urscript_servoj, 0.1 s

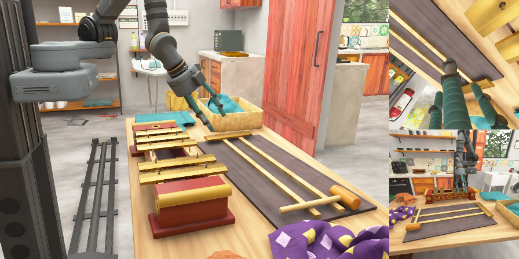R joints -41 86 40 132 107 35 -83, 538 -64 147, 55 9 -83, -83 -8 -56, 69. Torso joints 844. Base. Camera 326 -1002 440, 15 94 -32, 99 -16 0
servoj([-0.7212, 1.4957, 0.6975, 2.3106, 1.8638, 0.6036, -1.4489])
rq_move(118)
set_torso([0.844])
set_base([0.000, 0.000, 0.0000])

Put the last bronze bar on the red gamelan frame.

servoj([-0.8318, 1.4379, 0.7661, 2.2549, 2.0719, 0.5963, -1.4970])
rq_move(114)
set_torso([0.846])
set_base([0.000, 0.000, -0.0001])
